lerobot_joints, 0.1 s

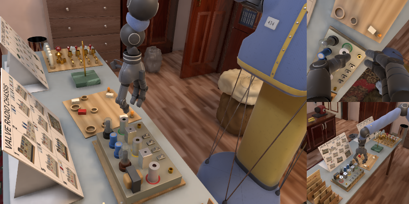R joints 111 19 -121 97 -65 18 -46, 792 -53 151, -2 -1 -100, -86 -52 2, 37, tips 0 -31 176, 15 29 178, -15 29 178. Torso joints 691. Base. Camera 1089 617 651, -42 -72 -55, -89 46 8
{"j1.pos": 111.0, "j2.pos": 19.4, "j3.pos": -120.7, "j4.pos": 96.5, "j5.pos": -65.2, "j6.pos": 17.5, "j7.pos": -45.7, "grip.pos": 24, "thumb_x.pos": 0.0, "thumb_y.pos": -30.8, "thumb_z.pos": 176.3, "index_x.pos": 15.2, "index_y.pos": 29.0, "index_z.pos": 178.3, "middle_x.pos": -15.2, "middle_y.pos": 28.8, "middle_z.pos": 178.1, "t1.pos": 691.2, "forward.pos": 0.0, "left.pos": 0.0, "turn_left.pos": 0.0}

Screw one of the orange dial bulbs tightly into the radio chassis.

{"j1.pos": 112.7, "j2.pos": 22.9, "j3.pos": -123.5, "j4.pos": 100.9, "j5.pos": -63.2, "j6.pos": 16.4, "j7.pos": -60.5, "grip.pos": 25, "thumb_x.pos": 0.0, "thumb_y.pos": -30.5, "thumb_z.pos": 177.1, "index_x.pos": 15.2, "index_y.pos": 29.1, "index_z.pos": 178.3, "middle_x.pos": -15.2, "middle_y.pos": 28.0, "middle_z.pos": 178.0, "t1.pos": 690.8, "forward.pos": 0.0, "left.pos": 0.0, "turn_left.pos": 0.0}
